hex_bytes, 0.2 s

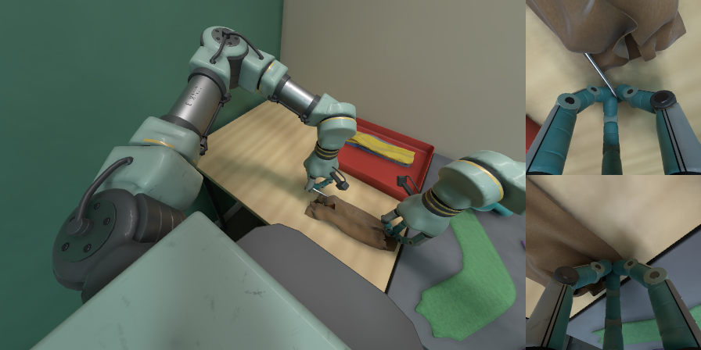R 359 467 183, 0 100 1, 91 0 -42, 2, tips 0 -11 146, 7 4 146, -7 3 146. L 163 465 336, 0 100 0, -62 0 -79, 3, tips 0 12 146, 7 -7 145, -3 -6 143. Base. Camera 482, 0 77 64, 100 0 0

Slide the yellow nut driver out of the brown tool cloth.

800800800800800800FDE8008008008008008008008008007DE7FC7FF800800800CF4800800800800800800800800800800800800
